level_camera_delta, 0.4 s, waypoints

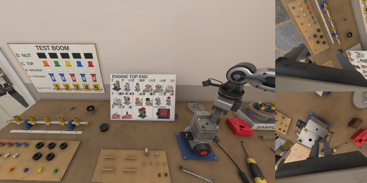R 331 345 312, 0 100 0, 72 0 69, 15. L -415 231 221, -15 96 25, 63 -10 77, 110. Base. Camera 543, 0 55 83, 100 0 0

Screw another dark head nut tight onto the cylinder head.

R500500500500490500485 L500500500 B500500500
